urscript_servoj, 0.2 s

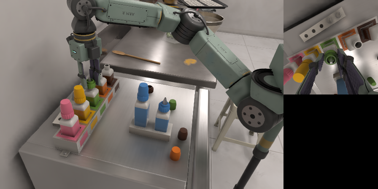R joints 39 116 -84 76 -65 101 65, 782 29 143, 0 0 -100, -41 -91 0, 34. Torso joints 571. Base. Camera 466 581 538, 19 -79 -58, -96 -26 5
servoj([0.6882, 2.0322, -1.4642, 1.3333, -1.1398, 1.7647, 1.1374])
rq_move(184)
set_torso([0.571])
set_base([0.000, 0.000, 0.0000])

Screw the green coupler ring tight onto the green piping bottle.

servoj([0.6909, 2.0400, -1.4739, 1.3361, -1.1328, 1.7580, 1.5931])
rq_move(204)
